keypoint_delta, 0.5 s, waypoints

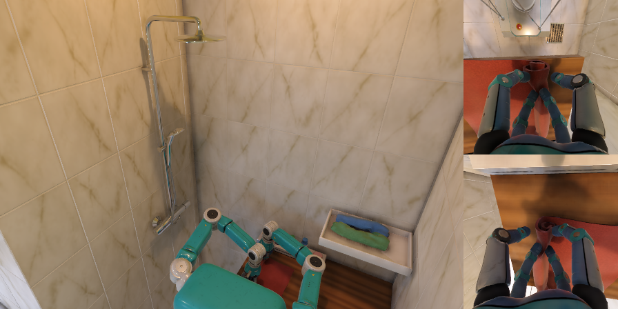R 176 1307 1163, -12 99 7, 28 10 -95, 35, tips 0 -31 123, 32 0 124, 0 18 126, -6 0 122. L 93 1309 1005, -11 99 6, -96 -9 -28, 31, tips 0 30 123, 31 0 124, 0 -14 126, -6 0 123. Base. Camera 1357, 0 49 87, 100 0 0

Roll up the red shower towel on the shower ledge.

R545510475463484515457496525t500500500i500500500m500496499r500500500 L545510474474486525446494519t500500500i500500499m500506498r501500499 B500500500
